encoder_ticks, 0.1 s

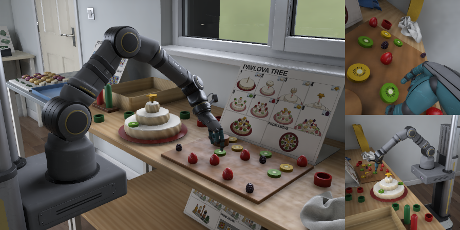R joints -3 39 -7 90 -40 61 133, 519 -132 47, 16 -6 -99, -33 -94 0, 33, tips 12 8 104, 12 70 105, 5 37 62. Torso joints 468. Base. Camera -300 -832 515, 63 71 -32, 75 -66 -1
2016,2493,1972,3077,1598,2737,3566,33,12,8,104,12,70,105,5,37,62,468,0,0,2048

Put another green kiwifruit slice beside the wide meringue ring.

2023,2534,1967,3055,1595,2715,3572,33,12,8,104,12,70,105,5,37,62,468,0,0,2048
